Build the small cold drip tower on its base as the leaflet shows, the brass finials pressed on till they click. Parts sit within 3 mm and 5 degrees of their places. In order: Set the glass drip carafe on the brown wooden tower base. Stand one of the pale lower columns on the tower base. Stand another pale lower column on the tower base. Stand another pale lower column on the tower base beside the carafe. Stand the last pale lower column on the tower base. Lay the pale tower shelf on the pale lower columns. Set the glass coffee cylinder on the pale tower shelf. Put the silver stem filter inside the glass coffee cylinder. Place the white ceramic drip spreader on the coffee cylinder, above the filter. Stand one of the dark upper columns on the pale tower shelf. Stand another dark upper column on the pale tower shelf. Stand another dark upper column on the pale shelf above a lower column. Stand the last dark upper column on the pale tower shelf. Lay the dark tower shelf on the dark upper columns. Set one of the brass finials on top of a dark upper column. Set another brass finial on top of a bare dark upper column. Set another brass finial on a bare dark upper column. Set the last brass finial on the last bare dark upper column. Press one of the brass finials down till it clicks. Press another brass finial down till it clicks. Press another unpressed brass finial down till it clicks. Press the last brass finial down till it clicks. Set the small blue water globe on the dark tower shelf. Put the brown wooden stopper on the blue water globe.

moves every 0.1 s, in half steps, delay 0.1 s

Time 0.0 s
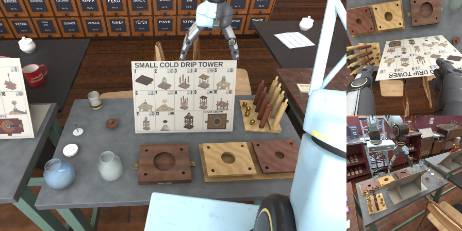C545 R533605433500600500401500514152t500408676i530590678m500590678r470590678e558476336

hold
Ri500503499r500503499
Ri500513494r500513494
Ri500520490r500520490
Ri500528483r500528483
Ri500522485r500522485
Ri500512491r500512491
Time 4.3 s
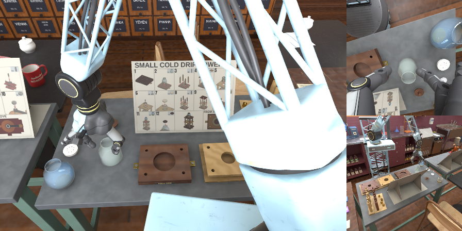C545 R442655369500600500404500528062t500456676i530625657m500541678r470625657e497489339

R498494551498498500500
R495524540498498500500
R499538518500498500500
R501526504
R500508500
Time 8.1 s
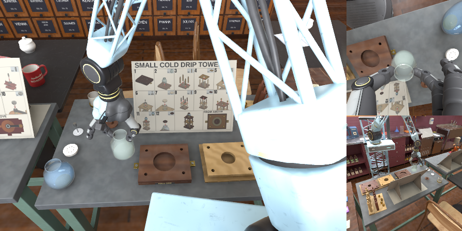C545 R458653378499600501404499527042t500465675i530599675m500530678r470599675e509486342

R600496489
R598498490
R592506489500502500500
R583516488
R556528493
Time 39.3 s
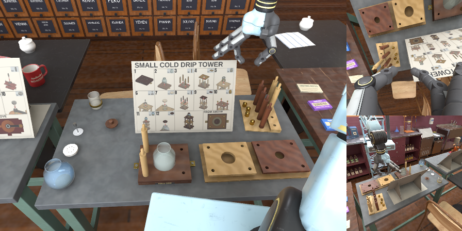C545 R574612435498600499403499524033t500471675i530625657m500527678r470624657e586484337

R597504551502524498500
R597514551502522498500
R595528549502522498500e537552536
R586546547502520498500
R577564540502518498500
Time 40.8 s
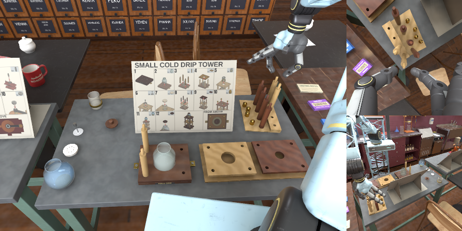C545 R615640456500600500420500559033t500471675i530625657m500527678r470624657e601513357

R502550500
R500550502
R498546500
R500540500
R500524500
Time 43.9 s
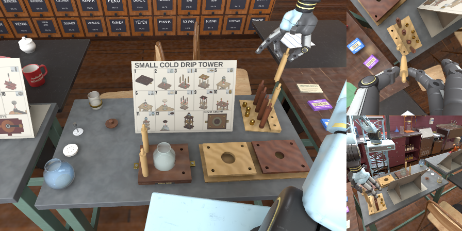C545 R614619455500600501419500559015t500479675i530601674m500517677r470597675e598503350

R431468438i500495502
R423490429500500502500
R423506427
R423514427
R421518427
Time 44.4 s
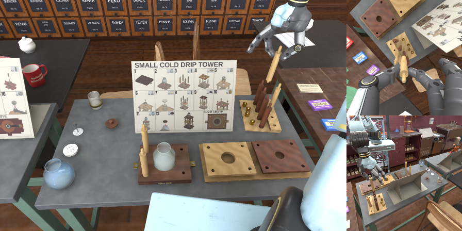C545 R597611439500600501420499559015t500479675i530595676m500517677r470595676e590486337

R421518427
R421516427
R421516427e471468467
R423518427
R425518427
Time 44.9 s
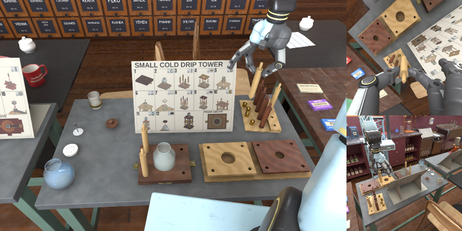C545 R573616418500600501420499559015t500479675i530595676m500517677r470595676e578474325

R421516427
R421516427500500502500
R423518427
R423518427
R423518429498500502500
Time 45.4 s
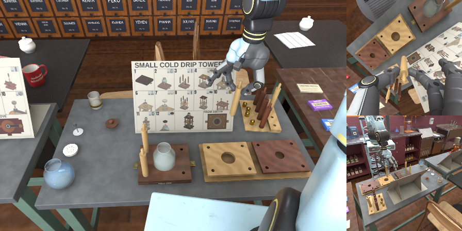C545 R554621400499600502420498559015t500479675i530595676m500517677r470595676e569468319

R423518427
R423516427
R421516427
R421520429
R423524429
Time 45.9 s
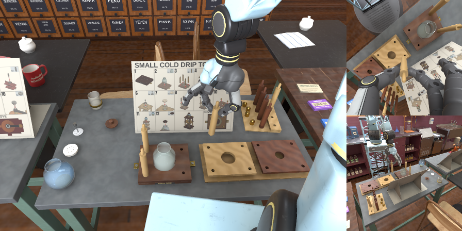C545 R533626380498600502420498560015t500479675i530595676m500517677r470595676e558464313

R428532432500500502500
R433542437
R443562448e475520552
R456576460e480534579
R473574477e476538578
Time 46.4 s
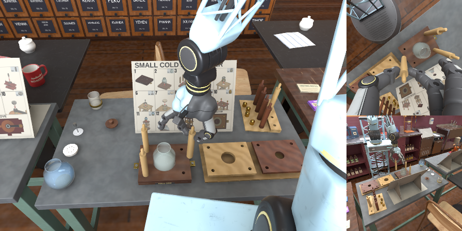C545 R513639362498600502420497560015t500479675i530595676m500517677r470595676e547467322

R490560490e468532559
R499534496e479518530
Re492506510
hold
hold
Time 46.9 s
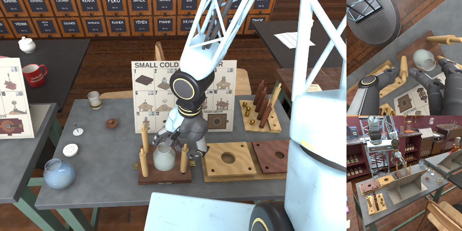C545 R510649360497600501420497560015t500479675i530595676m500517677r470595676e543472331

hold
hold
R500502500
R498506502500500498500
R498510502
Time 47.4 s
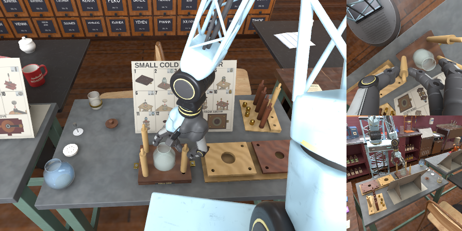C545 R510650360498600502420497560015t500479675i530595676m500517677r470595676e542472331

R498510500500500498500
R500510500
R500510500
R500510500
R502510500
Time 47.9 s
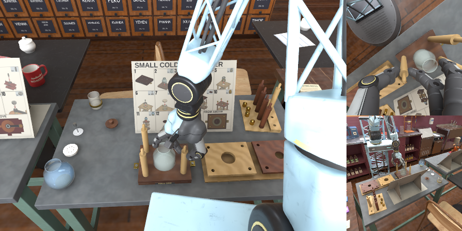C545 R510653360499600501420498560015t500479675i530595676m500517677r470595676e539474334

R500508500
R500504500
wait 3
Rt500512495m500482493
Rt500501500m500498500
Rt500499500m500501500
hold
Rt500499500
Rm500500499
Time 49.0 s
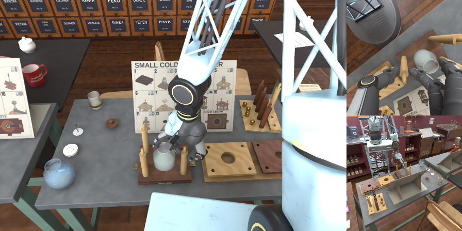C545 R510654360499600501420498560020t500477675i530595676m500520677r470595676e538474335

Rt500496500m500504500
Rt500493500i500514493m500507500r500514493
Ri500520489m500507501r500520489
Rt500497501i500522486m500504501r500520488
R500490500i500515489r500516489
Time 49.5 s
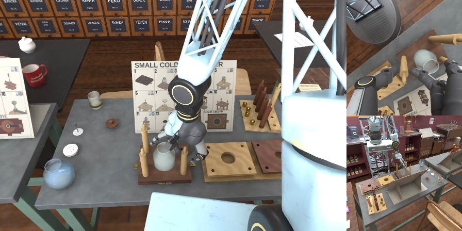C545 R510654360499600501420498560032t500471675i530610668m500526678r470610668e538474335

R500472500i500510492r500511491
R502454498i500506495r500507494
R502444498i500504497
R502438500r500502498
R507432503498502500500i500501499
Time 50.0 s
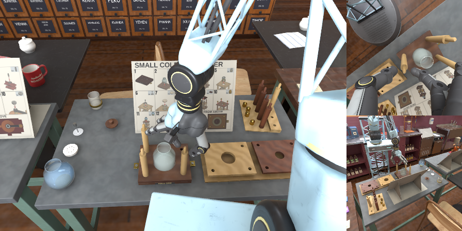C545 R510644360499600502420498560033t500471676i530624657m500527678r470623658e544469327

R522428508r500501499
R548426519498504500500e523468416
R571436531498504500500i500503497e512474424
R585454539498504500500e517486452
R596472545498504500500
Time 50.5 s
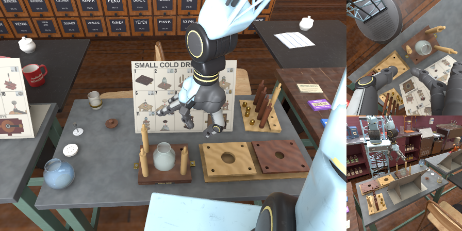C545 R522625365499600501421498562033t500471676i530622660m500527678r470624657e551461306

R601486548500506500500
R601494548500506498500
R597498551500506498500
R596498553500506498500
R594498557500506498500
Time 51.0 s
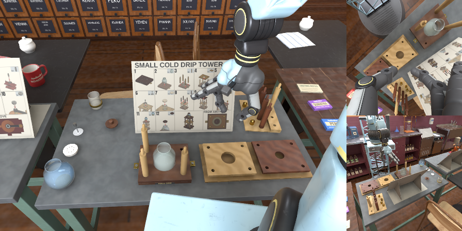C545 R551622379498600500425499566033t500471676i530622659m500527678r470624657e563463307

R593500560500506498500
R590500564502506500500
R588500567502506500500
R584498569502506498500
R581500574500506498500
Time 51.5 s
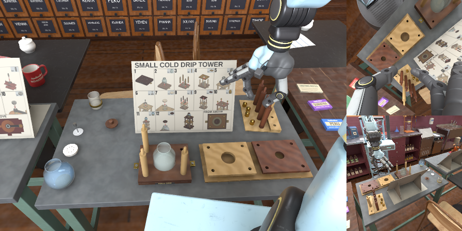C545 R573622395498600500428498570033t500471676i530622659m500527678r470624657e573467314

R578500577500506498500
R576500579502506498500
R573498582502506498500e545540544
R569500585e545544546
R567504587502504500500
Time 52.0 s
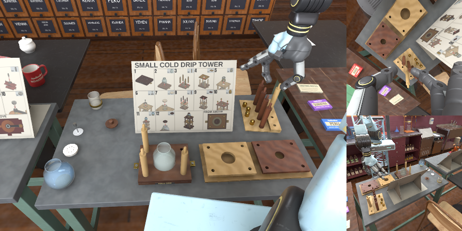C545 R594622416499600500432500573033t500471676i530622659m500527678r470624657e585477326

R563510588502506500500
R562520588
R556538583502504498500
R548560570502504498500
R534568551502504500500
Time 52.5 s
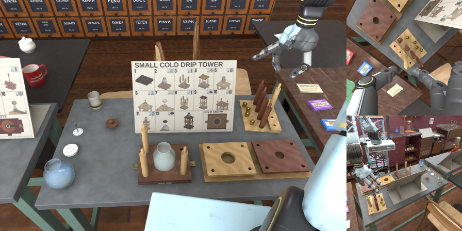C545 R611628439499600499435500576033t500471676i530622659m500527678r470624657e595493342

R517566527
R504548511
R498522502502500498500
hold
hold
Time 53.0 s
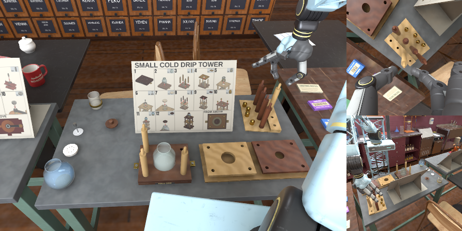C545 R615640444499600500436500577033t500471676i530622659m500527678r470624657e599504351

hold
hold
R500518500
R500538500
R500550500
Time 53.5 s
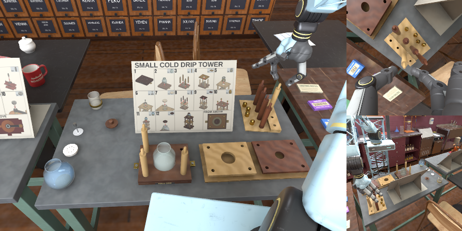C545 R615644444499600500436500577033t500471676i530622659m500527678r470624657e599506352

R500550500
R498546498
R498540500
R498524500
hold
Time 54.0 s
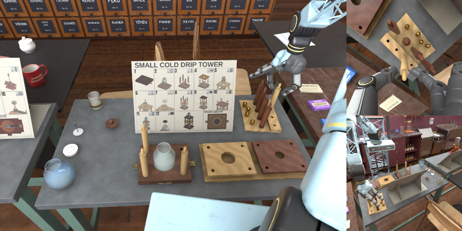C545 R615655444499600500436500577033t500471676i530622659m500527678r470624657e601512356

hold
hold
Rt500502500i500503497m500498500
Rt500506500m500495500
Rm500495500
Rt500505500i500503497m500495500
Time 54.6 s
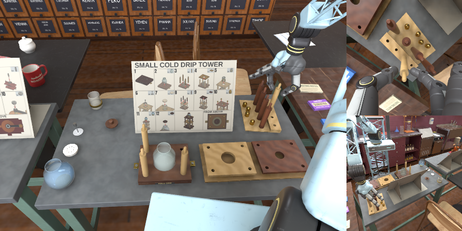C545 R615655444499600500436500577027t500474676i530622660m500524678r470624657e601512356

Rt500505500m500495500
R500500500t500505500m500495500
Rt500502500m500498500
Rt500508497i500502498m500487495r500497503
Rt500516493i500499501m500474488r500493506
Rt500523489i500495504m500465481r500493506
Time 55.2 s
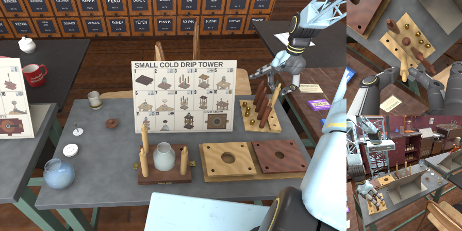C545 R615655444499600500436500577017t500479676i530620661m500519678r470623658e601512356

R500496500i500493506m500466482r500492506
R500478500t500522490i500492506m500465483r500492506
R500456498i500493505r500492506
R497430496i500495503r500492505
R493412495m500465482r500492505
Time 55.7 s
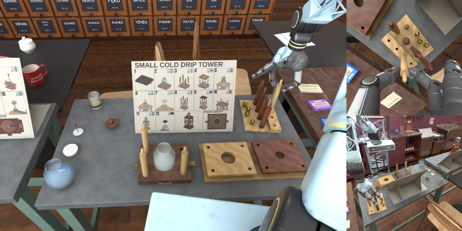C545 R615649444500600500436500577015t500480675i530608670m500518678r470611668e600509354

R486400492i500501499r500492505
R479400488500500500500r500492505
R466404480r500493504
R452410472e473442452
R436426463e468442451
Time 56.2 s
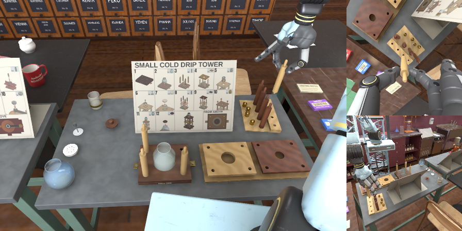C545 R608623441500600501436499577015t500480675i530603673m500518678r470600675e594494344

R427444457e461446455
R414466453500498502500e456452460
R409482450r500498500
R409498448
R407510449r500498501
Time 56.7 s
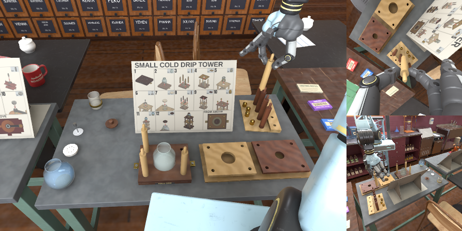C545 R587612428499600502436498577015t500480675i530603673m500518678r470597675e583480332

R407522449r500498501
R409526450498498502500
R411532452
R413536451
R413538451
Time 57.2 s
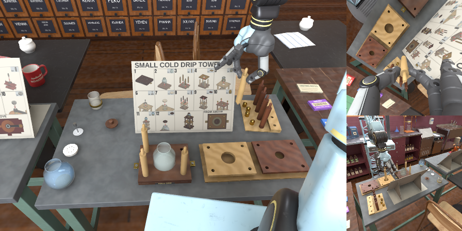C545 R559620414499600501435498576015t500480675i530603674m500518678r470595676e570473327

R413538451
R413538451500498502500
R413538451
R413538451
R411538452
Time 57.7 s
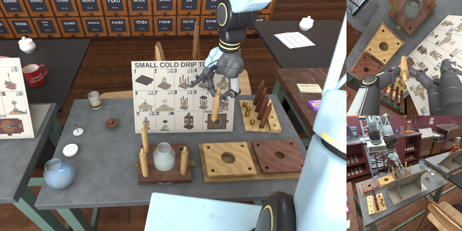C545 R538629402498600502435498576015t500480675i530603674m500518678r470595676e562472328

R411538452
R415538451
R418544455502498502500
R425552459
R450554471
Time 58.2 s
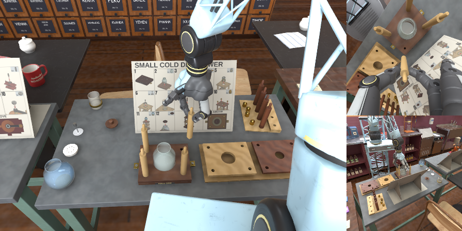C545 R515641390498600502434497575015t500480675i530603674m500518678r470595676e549473333

R473548485
R491528496
hold
hold
hold
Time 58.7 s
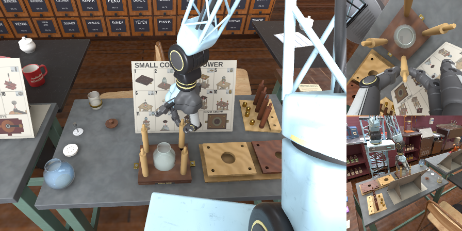C545 R510649387498600502434497575015t500480675i530603674m500518678r470595676e541478340

hold
R502502498
R501506496
R501508496
R500508498
R500508498
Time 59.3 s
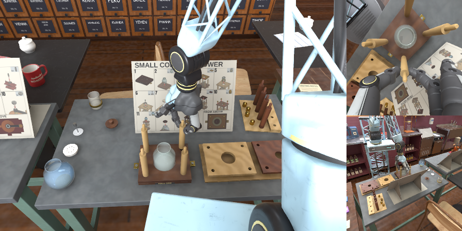C545 R510650386497600502434497575015t500480675i530603674m500518678r470595676e541478340

R500510500
R500510500
R502508500
R502508500
R500508500
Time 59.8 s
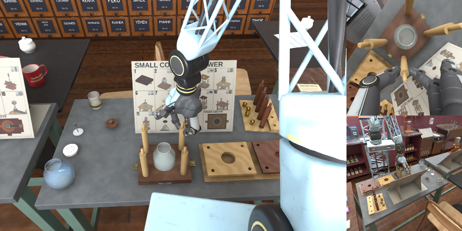C545 R510653386497600502434497575015t500480675i530603674m500518678r470595676e540479342

R500506500
hold
hold
Rt500511496i500503498m500481493
Rt500499500i500501500m500499500
Rm500501500
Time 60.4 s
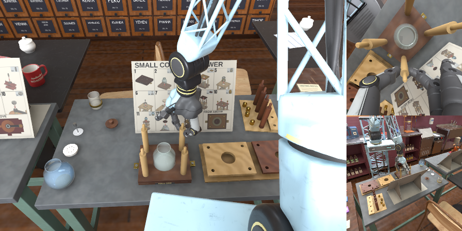C545 R510654386497600502434496575017t500479675i530602674m500519678r470595676e540480343

hold
Rt500499500
Rm500500499r500502499
Rt500495500i500505497m500504500r500507497
Rt500492500i500513491m500507500r500517491
Ri500515489r500519489
Rt500496500i500509493m500503500r500516489
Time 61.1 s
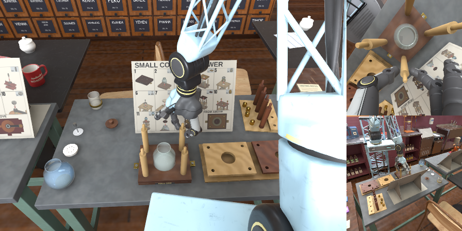C545 R510654386497600502434497575026t500475675i530609670m500524678r470602673e539480343

Rr500513490
Ri500505496r500510492
R500490500
R500470500r500503497
R500452498i500505496r500501499
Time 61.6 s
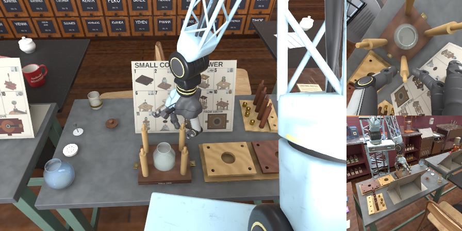C545 R510653386497600502434497575033t500471676i530615665m500527678r470624658e540480342

R502440498i500505496
R500440500498500498500i500505496
R500448500495500497500i500505495
R500466500495500497500i500505496
R500484502
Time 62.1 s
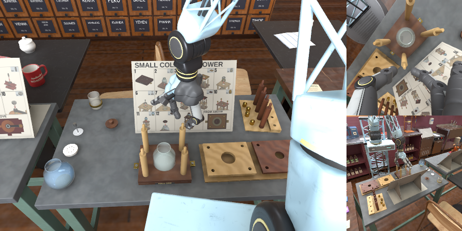C545 R510639386499600501434498575033t500471676i530621660m500527678r470625657e544472331

hold
Ri500504496
hold
R506496497500502500500t500496500m500504500e510498498
R517486495500506500500t500492500i500504496m500507500
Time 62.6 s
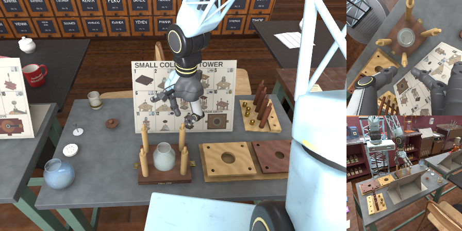C545 R510637386499600500434499575033t500471676i530622659m500527678r470625657e544472330

R539494491500512500500t500489500i500503497m500510500
R562518486500520500500t500488500m500511500
R578544481500526500500t500488500m500512500
R584556480500532500500t500488500m500512500
R583560478500536500500t500488500i500503497m500512500
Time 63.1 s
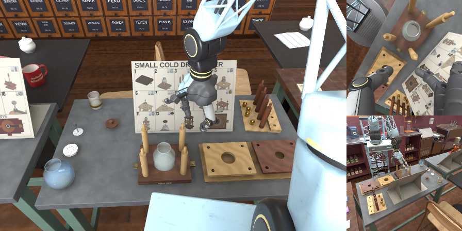C545 R522640383499600500445499584059t500458676i530621660m500540678r470625657e549471329

R582560480500536500500t500488500m500512500
R582562482500536498500t500487500m500512500
R578566481500536498500t500487500i500503497m500512500
R570574483500534498500t500487500m500512500
R561582486500530500500t500488500i500503497m500511500
